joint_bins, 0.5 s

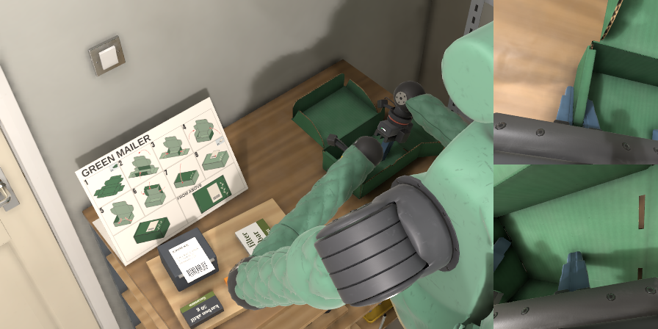R joints 8 21 -8 91 46 -96 1, 664 -294 16, -6 41 -91, 14 -90 -41, 0. L joints 32 10 -72 88 3 -83 79, 676 -137 24, 51 8 -86, 16 -99 0, 9. Torso joints 917. Base. Camera -336 614 1515, 60 -28 -75, -49 -87 -7

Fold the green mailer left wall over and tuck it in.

128 128 128 128 128 128 128 0 129 128 126 127 129 129 130 14 128 128 128 128
